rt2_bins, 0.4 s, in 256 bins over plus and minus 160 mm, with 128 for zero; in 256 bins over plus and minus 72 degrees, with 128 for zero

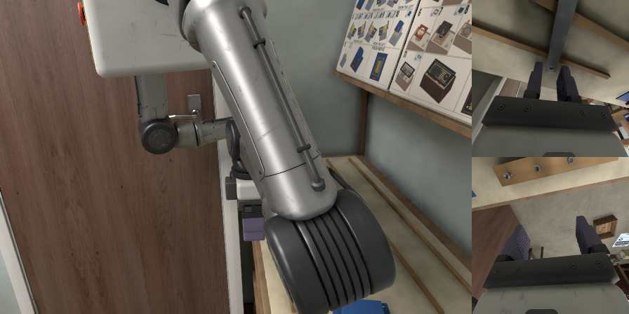R 145 -123 127, 0 0 -100, -31 -95 0, 77. L 357 303 32, 0 0 -100, -11 -99 0, 26. Base. Camera -71 -700 489, 29 89 -34, 94 -33 -5

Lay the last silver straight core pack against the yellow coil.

0 128 128 128 128 128 128 46 128 128 128 128 128 128 254 128 128 128
